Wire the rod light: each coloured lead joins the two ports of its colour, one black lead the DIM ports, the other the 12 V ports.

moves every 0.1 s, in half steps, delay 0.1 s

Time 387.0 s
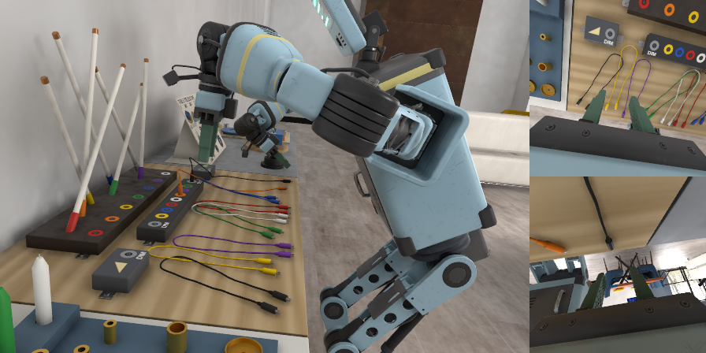C515 R529585609576564508489500599042e539524654 L473543441490600500507500600042e532510390

R500522498500502500483
R500544496500504500500
R500556496500506500500
R500556496
R502548498
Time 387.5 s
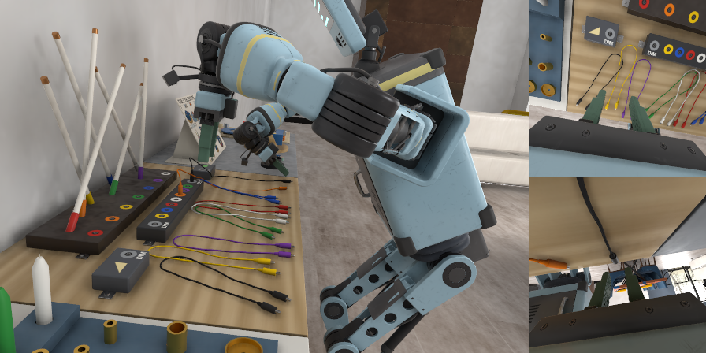C515 R529594608577564506493500600025e538528654 L473543441490600500507500600042e532510390

R500536498500502500500e491510493
R500520498
hold
R500506500500500502475
hold
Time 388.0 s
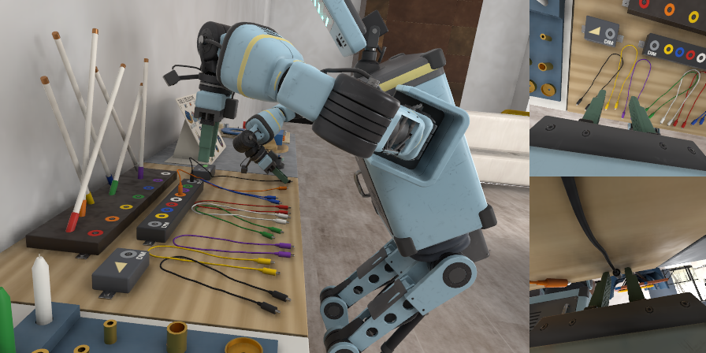C515 R529600607577564505493500600026e536531652 L473543441490600501507500600042e532511390

hold
hold
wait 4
R498480500499500506500
R494452499499502512500
R490424499498502520500
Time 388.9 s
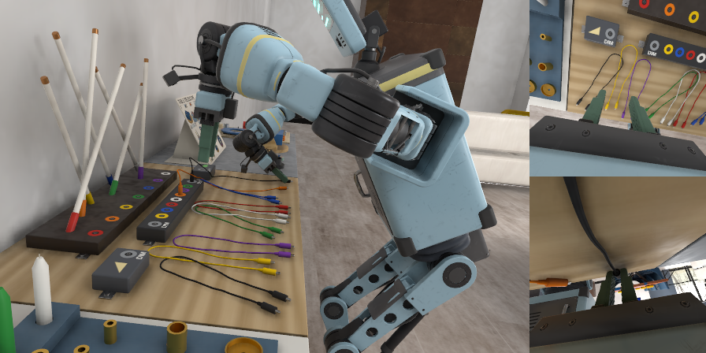C515 R529599607576565506493500600012e537530653 L473543441490600500507500600042e532511390

R488410499497502526500
R482406498499502530500e536452520
R474406497499502530500e530452515
R458410495499504530500e519460506
R442416496498504532500e506464499
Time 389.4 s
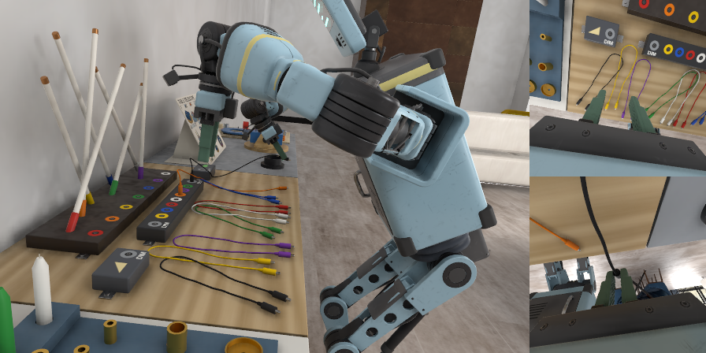C515 R524575607557582503495500600012e546518659 L473543441490600501507500600042e532511390

R422428493498502534500e489464489
R406440492498502534500
R397448488500504536500
R390454490500504538500
R390456490500502538500e469476474
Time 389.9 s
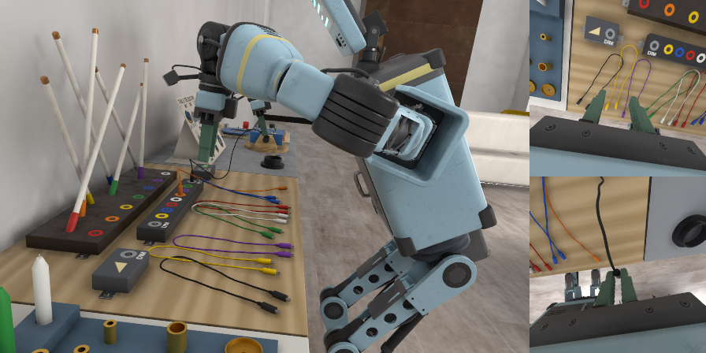C515 R502556605529596500498500600012e543510656 L473543441490600500507500600042e532511390

R390460490500502538500e469474472
R386466489500504538500e471476473
R382476491500504538500
R380492491500504540500
R380506491502504540500
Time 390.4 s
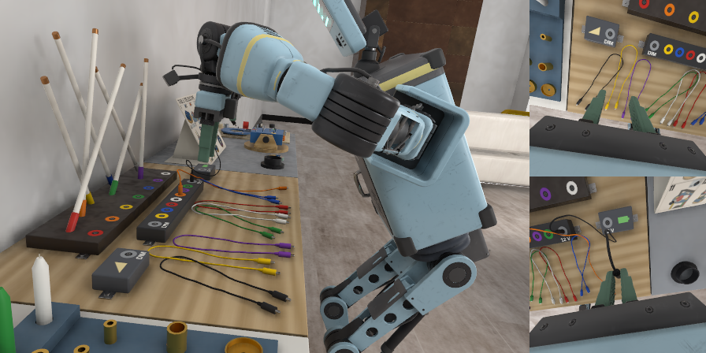C515 R471546602494600500502500600012e534504648 L473543441490600500507500600042e532510390

R384522493502504538500
R392540494502502538500e474518481
R422566495502502538500
R456588497502504536500
R496598500502504534500
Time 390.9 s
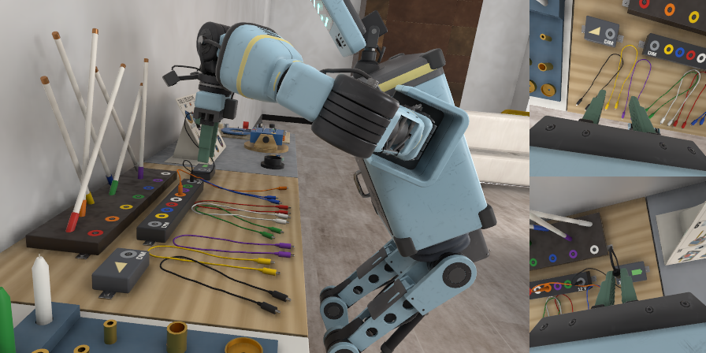C515 R442554600460591502505500600012e527508643 L473543441490600500507500600042e532511390

R524596499501502530500
R536590498499500524500
R535580496500500518500
R528564497501500510500
R522550498
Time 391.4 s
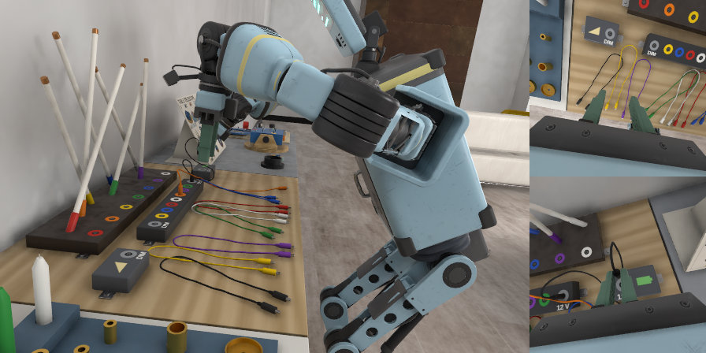C515 R447578600437578504507500600012e534522651 L473543441490600501507500600042e532511390

R514528500
R506512501
hold
hold
hold
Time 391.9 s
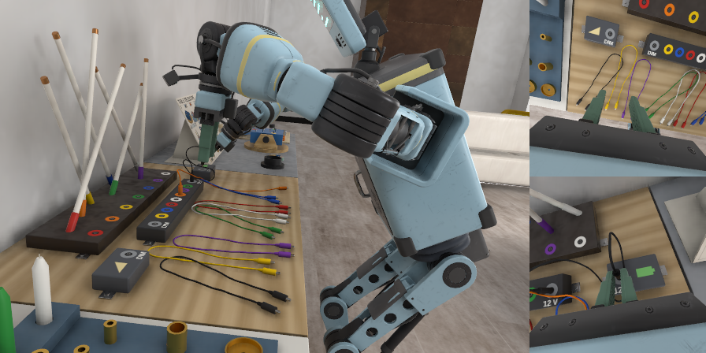C515 R450585600436577504506500600012e536525652 L473543441490600501507500600042e532511390

R500510500500500502500
R500520498500500504500
R500526500
R500524500
R498526500e494504495
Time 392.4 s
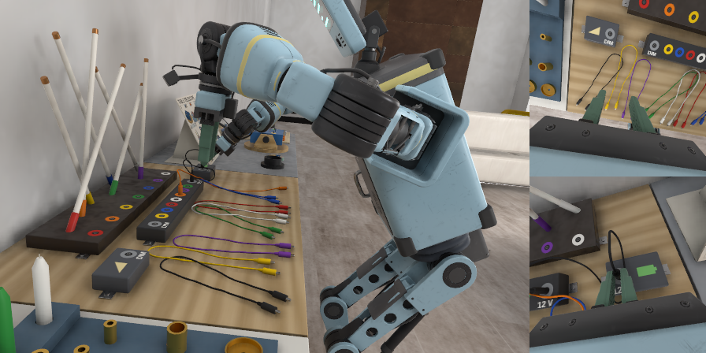C515 R450588599435576504506500600012e536527652 L473543441490600501507500600042e532511390

R498532500
R498528500500500498500
R500522502
R500512502
R500500500
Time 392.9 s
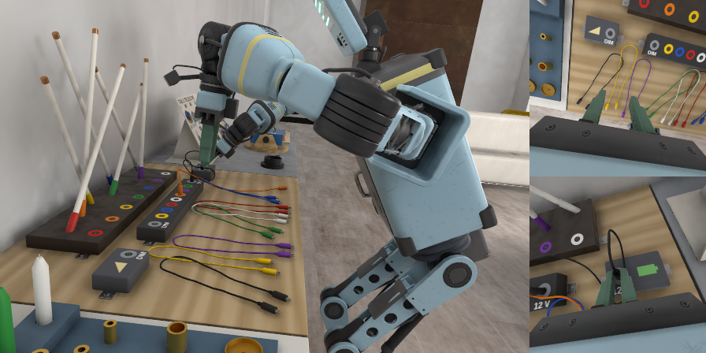C515 R450590599433574504507500600012e535527652 L474543441490600501507500600042e532510390

R500498500
R500496500
hold
hold
R500496500500500500511 L514508520499500492500
R502494500 L528518539500502482500
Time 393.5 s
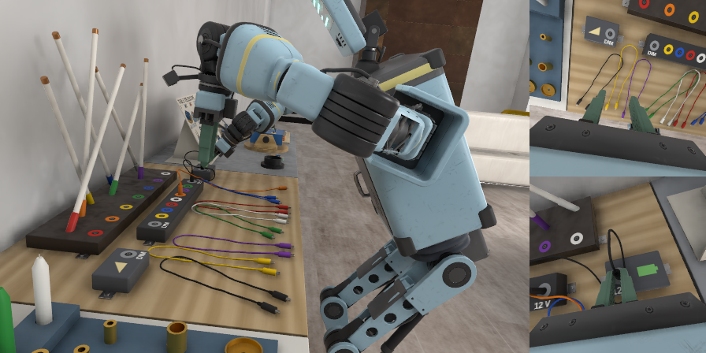C515 R450590599435576504507500600012e535527652 L473543441490600500507500600042e532510390

R510478499 L542528559499504474500
R522462500500500498503 L550534572498506468500
R530444501499500492500 L556538579496506465500
R534432502500500484504 L556538579496506463500e448502549
R538422504499500474500e506472501 L556538579496506463500e448504553
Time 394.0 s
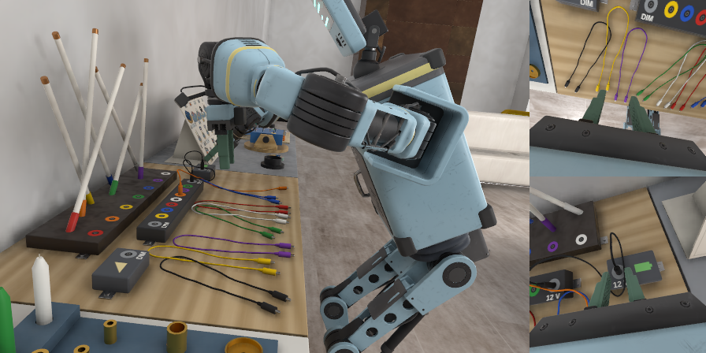C515 R454581599437577504507500600026e538523654 L485550458515599498511500599042e522511398

R541416509498500468504e510452503 L555536581496506463500e445512556
R550420518498500466500e516444504 L556538579496506463500e447520560
R555418526498500466504 L556536579496506463500e451522563
R560430535498500464500 L558538579494506463500
R562436541498500464504 L555538581494506465500
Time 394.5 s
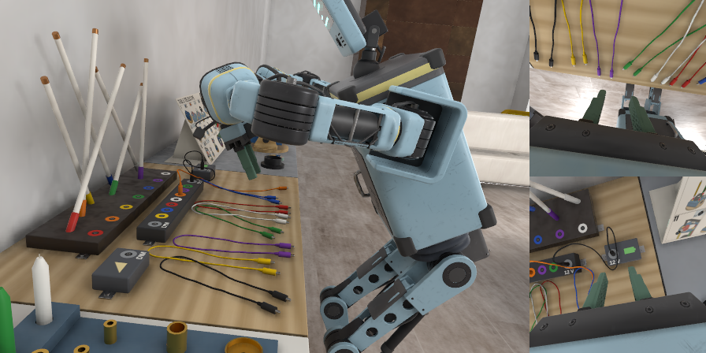C515 R466559603461592503507500600038e542511656 L500561479548587492517500599042e507515414

R561442545498500464500 L554542578496506465500
R561448545498500468500 L552548574494506465500
R550460538498500478500 L545558563494506465500
R535472528499500488500 L538566553493504469500e482558570
R517486514 L526560535496502479500
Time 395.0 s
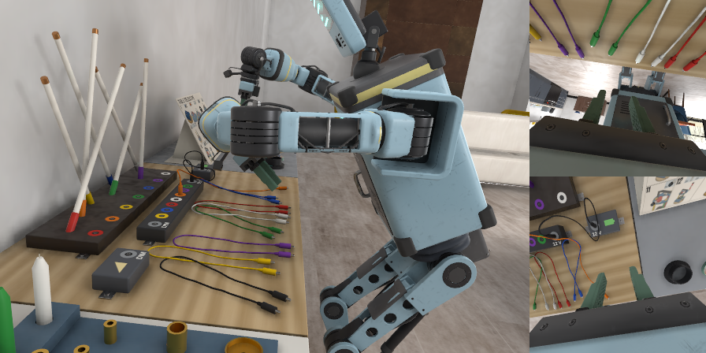C515 R482544614488599500506500600042e549507658 L515573500574566483523500597042e497528436

R506496505 L514546520499502490500
L507528507
L502512502
hold
hold
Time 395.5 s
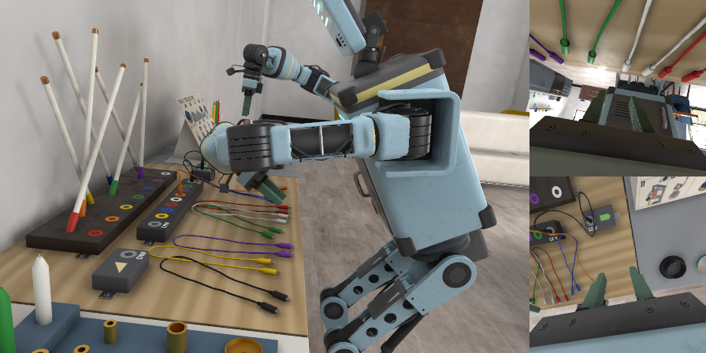C515 R485543616490600500506500600042e550507659 L519584505580557480524500597042e496536443

hold
L500520502500498500483
L501544506500496500500
L501556506500496500500
L502556504
L502548502500498502500
